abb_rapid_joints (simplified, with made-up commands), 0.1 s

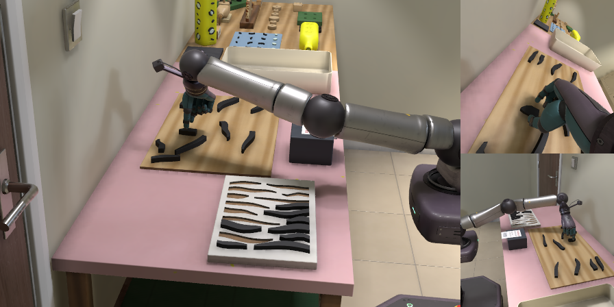R joints -15 77 -89 34 48 83 79, 751 -152 47, 17 -2 -98, -12 -99 0, 19, tips 15 23 124, 15 71 126, 6 43 75, -10 40 66, -21 39 59. Torso joints 468. Base. Camera 428 1575 774, 11 -90 -42, -99 -13 2
MoveAbsJ [-14.6,76.6,-89.5,34.3,48.0,82.9,79.0], v10, fine, tool0;
g_MoveTo 18.7;
Set_thumb [15.0,23.2,124.3];
Set_index [15.0,70.7,125.7];
Set_middle [6.0,43.1,74.5];
Set_ring [-9.5,39.8,65.8];
Set_little [-21.5,38.9,59.4];
Set_torso [467.8];
Set_base [0.0,0.0,0.0];

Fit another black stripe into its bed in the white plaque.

MoveAbsJ [-15.3,77.5,-89.1,35.6,48.1,81.6,79.2], v60, fine, tool0;
g_MoveTo 18.6;
Set_thumb [14.9,23.3,124.3];
Set_index [14.5,70.7,125.7];
Set_middle [6.0,43.2,74.1];
Set_ring [-9.7,40.3,65.3];
Set_little [-21.3,38.9,59.5];
